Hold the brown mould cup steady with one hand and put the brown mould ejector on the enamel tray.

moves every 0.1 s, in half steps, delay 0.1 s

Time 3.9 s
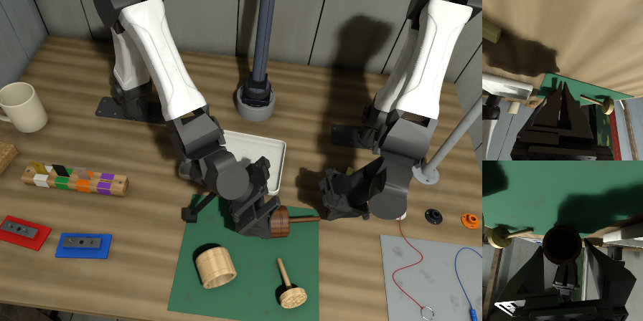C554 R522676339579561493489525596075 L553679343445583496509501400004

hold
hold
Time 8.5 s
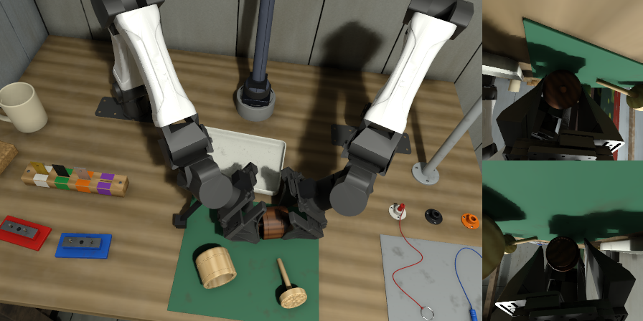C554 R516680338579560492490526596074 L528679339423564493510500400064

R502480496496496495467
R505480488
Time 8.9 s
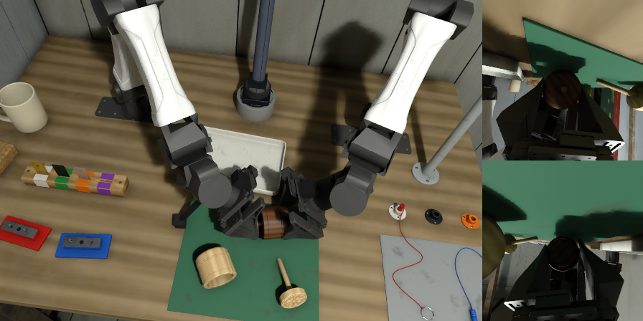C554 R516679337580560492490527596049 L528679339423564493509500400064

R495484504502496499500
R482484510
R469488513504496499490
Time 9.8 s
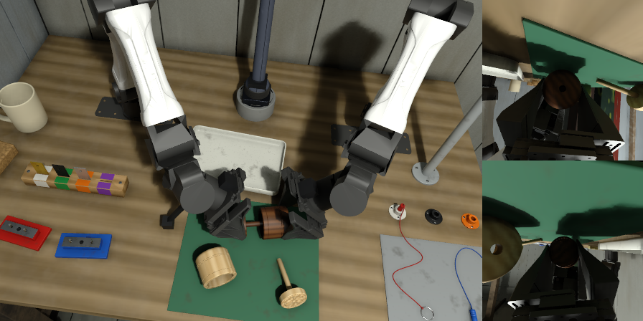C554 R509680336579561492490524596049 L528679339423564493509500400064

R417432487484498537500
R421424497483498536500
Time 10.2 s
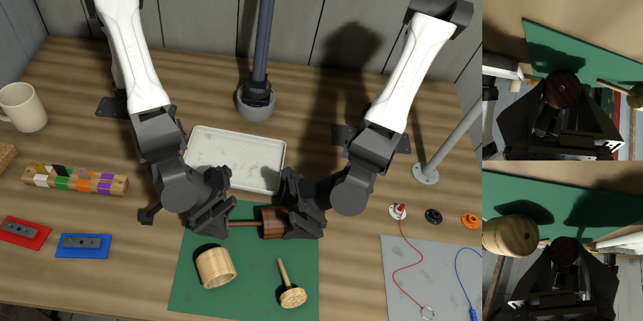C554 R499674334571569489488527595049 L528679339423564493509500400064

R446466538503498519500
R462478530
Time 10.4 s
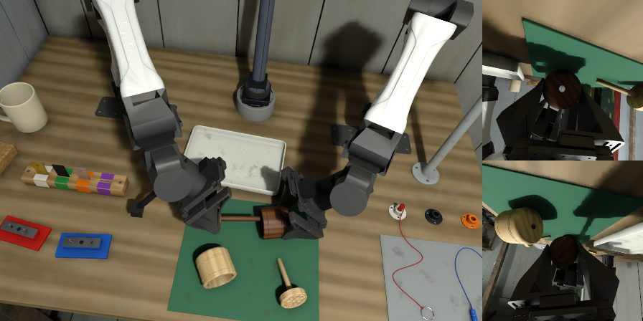C554 R495670336568573488486529595049 L528679339423564493509500400064

hold
hold
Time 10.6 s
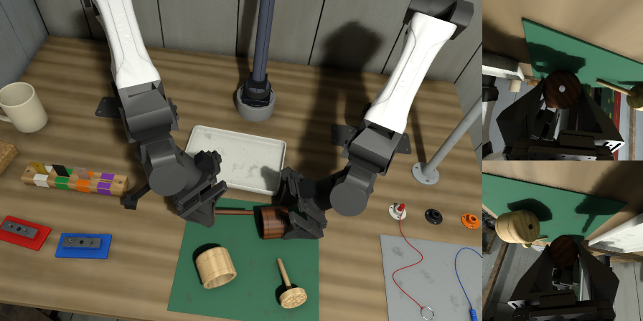C554 R492669338565575490485526595049 L528679339423564493509500400064

hold
R489484533501506504500
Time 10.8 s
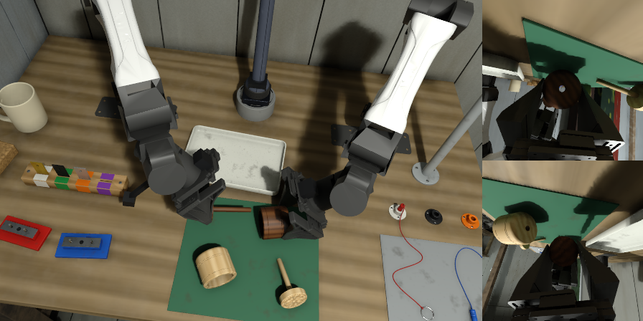C554 R492669340565576491484524596049 L528679339423564493509500400064

R489482567505512506500
R486478612511520506500
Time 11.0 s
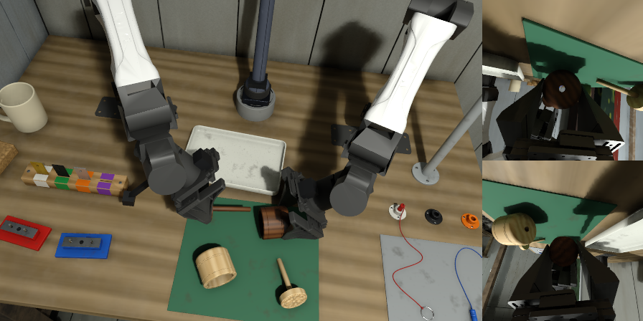C554 R491669340564576492484524596049 L528679339423564493509500400064

R482478648516528507500
R484480659521534506500
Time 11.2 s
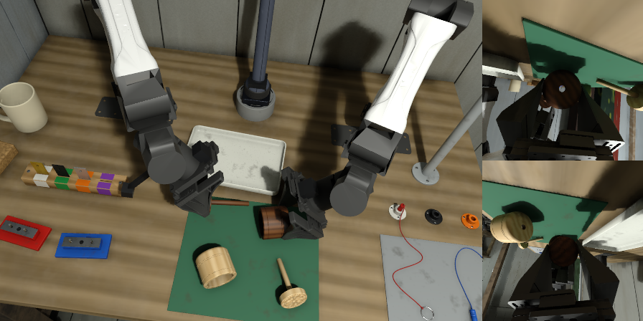C554 R491668346564577491486523596049 L528679339423564493509500400064

R484486656524542506500
R494496634525548505500
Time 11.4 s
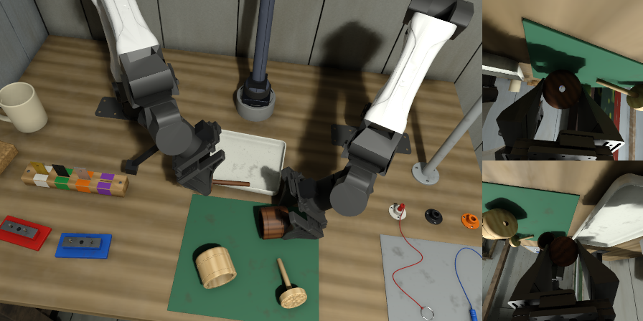C554 R491665357563577490489521597049 L528679339423564493509500400064

R507510613525554502500
R514532593527556503500
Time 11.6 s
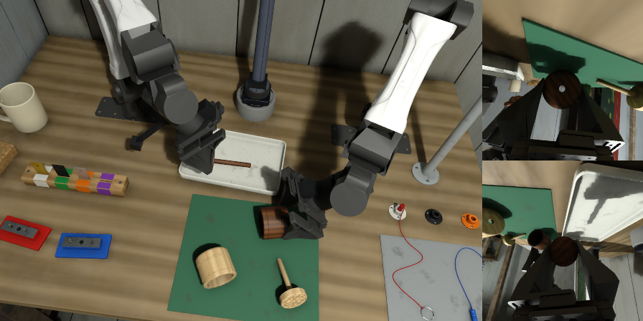C554 R492663367563576488496518598049 L528679339423564493509500400064

R519552574527556503500
R518572548521548506500
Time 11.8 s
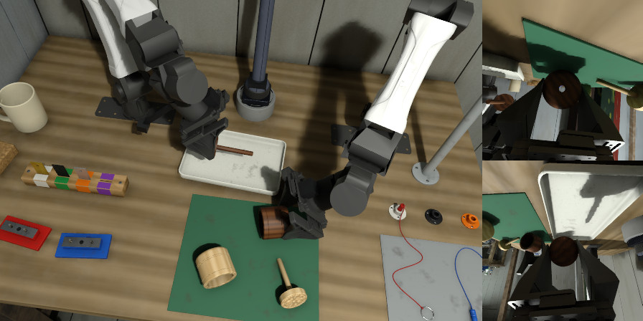C554 R493664376562578489504512599049 L528679339423564493509500400064

R515582524516540507500
R512578505
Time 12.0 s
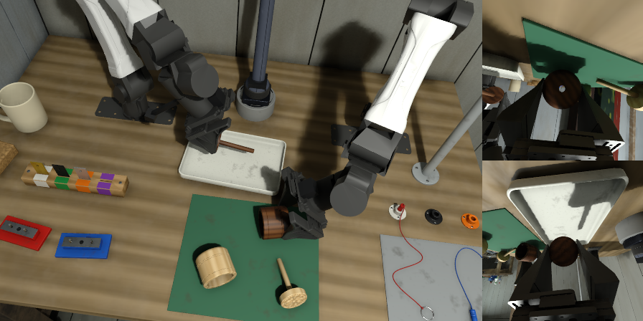C554 R494669383559580489512504599049 L528679339423564493509500400064

R508568493
R506552489499514498500
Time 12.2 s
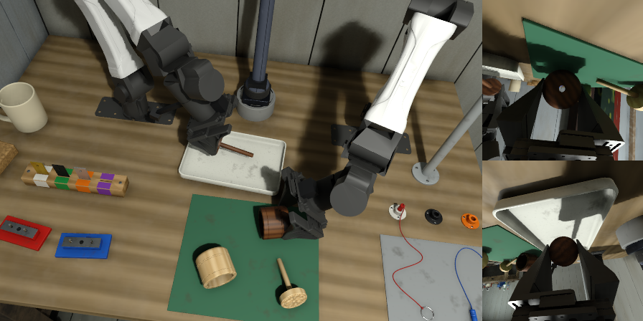C554 R495675385556582489519500598049 L528679339423564493509500400064

R507534486
R510522487
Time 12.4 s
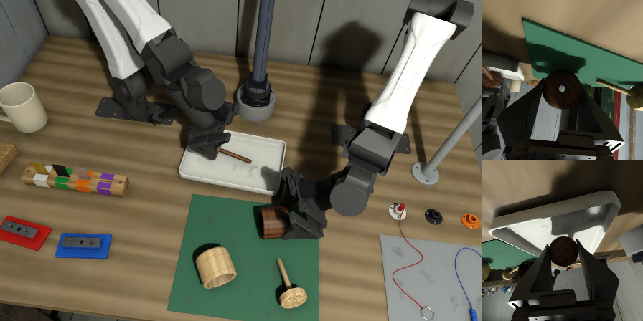C554 R494680385554583488522499598049 L528679339423564493509500400064

hold
hold
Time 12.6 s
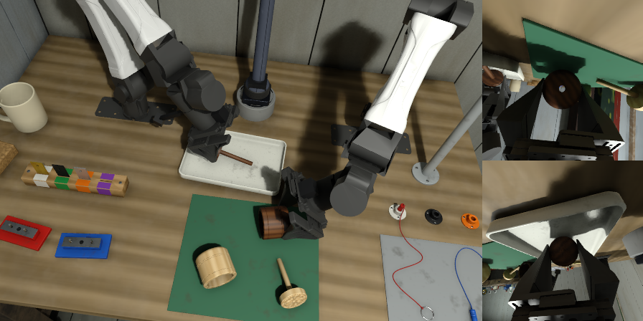C554 R495680385556582487523500597049 L528679339423564493509500400064

hold
R500500500500500500500
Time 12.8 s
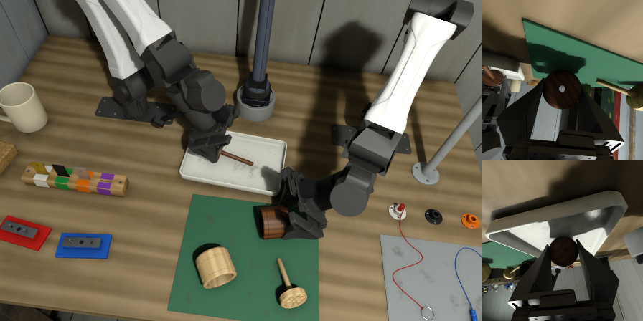C554 R496680384556582487523500597049 L528679339423564493509500400064

hold
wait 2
R498500501500500500523
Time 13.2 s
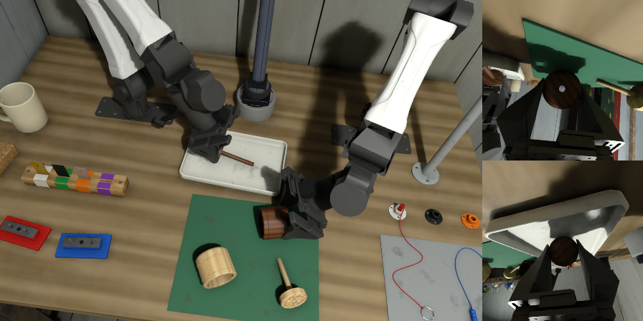C554 R496680384557581487523500597049 L528679339423564493509500400064

hold
hold
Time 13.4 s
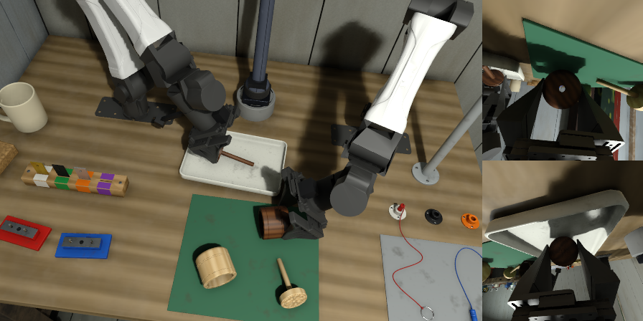C554 R496680384557581487523500597060 L528679339423564493509500400064

hold
hold
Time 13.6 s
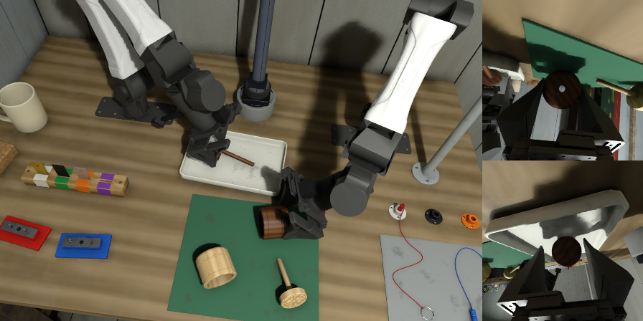C554 R496680384557581487523500597072 L528679339423564493509500400064

R497486500497500500500
R493460498496498498500
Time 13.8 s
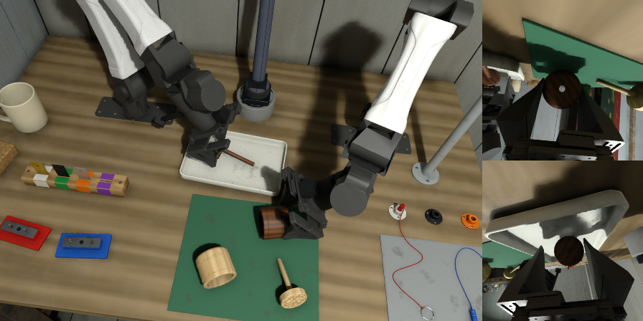C554 R496680384557581487523500597072 L528679339423564493509500400064

R483436504496498495500
R469412513496496495500
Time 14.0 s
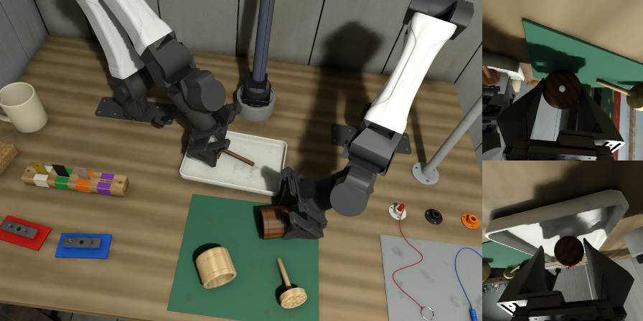C554 R495680384557581487523500597072 L528679339423564493509500400064

R461402523
R449408536
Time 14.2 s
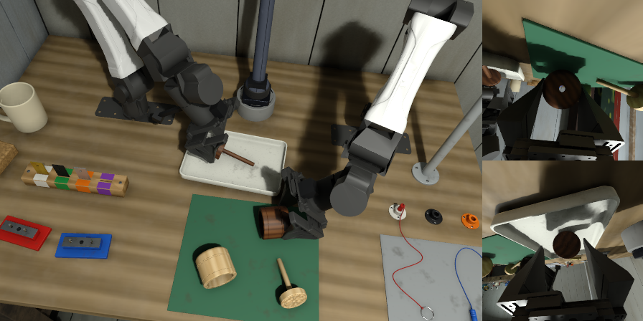C554 R494675384558580485524501597072 L528679339423564493509500400064

R444426548
R441442551
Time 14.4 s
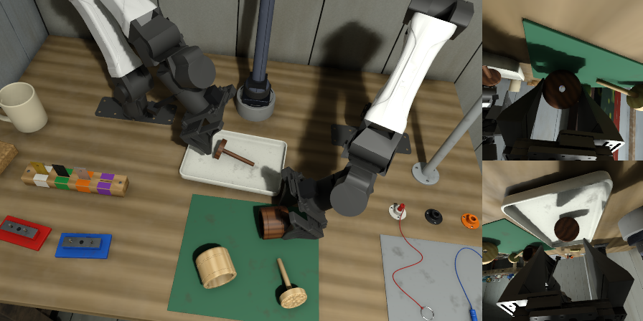C554 R492667384560578482524504597072 L528679339423564493509500400064

R450458546
hold
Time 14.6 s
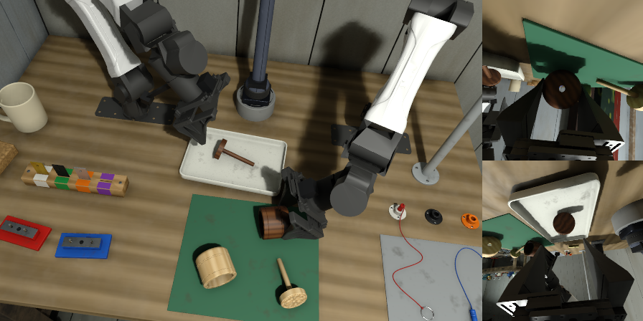C554 R489662387560578482523504597072 L528679339423564493509500400064

hold
hold
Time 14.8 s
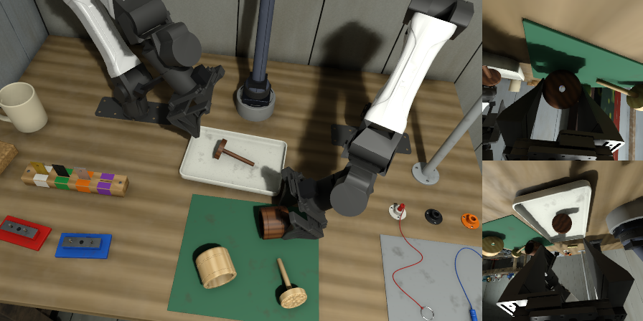C554 R486660389559579483523503597072 L528679339423564493509500400064

L525532520512496487511
hold
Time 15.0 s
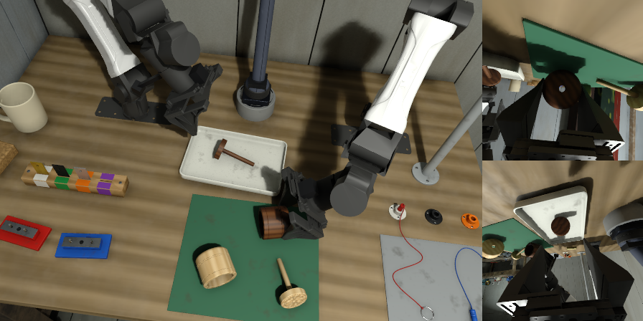C554 R485660390558580485523502597072 L528679339423564493509500400064

hold
L518504508506500495500
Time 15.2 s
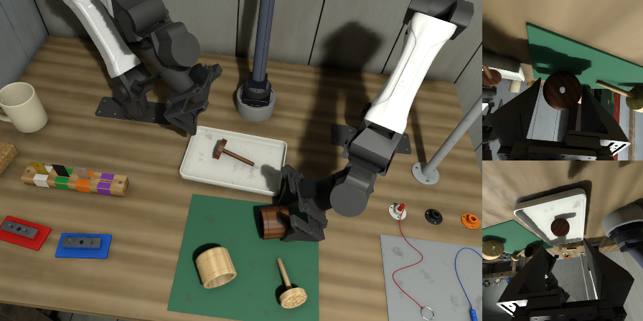C554 R484661391557581485523502597072 L529679340424565493510501400075

L511466498498502504500
L519434494495504507500
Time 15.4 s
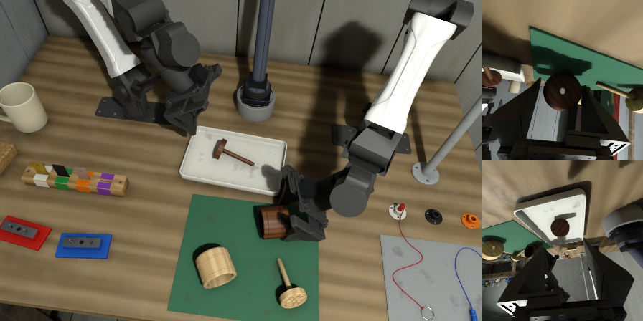C554 R484661391557581485523501597072 L529679340424565493510501400075

L527408495494504511500
L536386496
